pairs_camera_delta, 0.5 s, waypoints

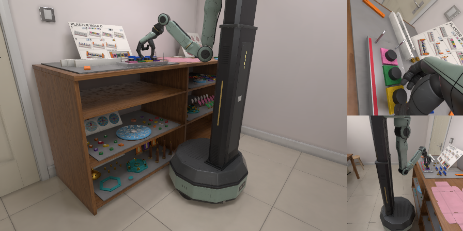R -188 -415 1391, -2 85 53, -100 -3 1, 47, tips 19 23 149, 31 89 150, 8 89 150, -13 48 79. Base. Camera 1045, 2 -94 -35

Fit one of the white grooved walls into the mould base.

position x=+0 y=-29 z=-11 grip=-1 thumb thumb_x=+0 thumb_y=+0 thumb_z=+0 index index_x=+0 index_y=+0 index_z=+0 middle middle_x=+0 middle_y=+0 middle_z=+0 ring ring_x=+0 ring_y=+0 ring_z=+0
